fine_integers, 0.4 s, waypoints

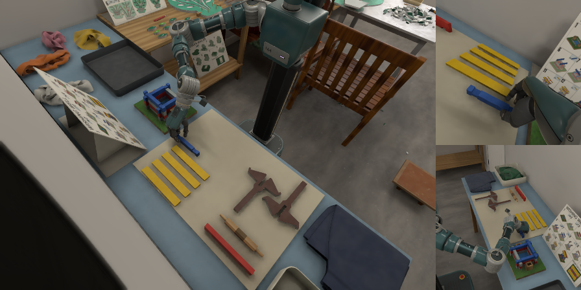R 615 -47 43, 0 22 -98, 100 2 1, 12, tips 15 28 124, 15 66 126, 6 44 74, -10 40 66, -22 39 59. Base. Camera 958 439 835, -44 -36 -82, -70 72 6
61544,-4685,4333,-20819,-21335,-2323,1203,1522,2782,12425,1525,6602,12562,641,4368,7428,-952,4003,6628,-2157,3879,5933,0,0,0

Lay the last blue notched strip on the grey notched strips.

61627,-4651,2980,-20820,-21336,-2326,1220,1550,2804,12426,1506,6600,12561,636,4376,7447,-953,4006,6642,-2141,3873,5929,1,-2,0
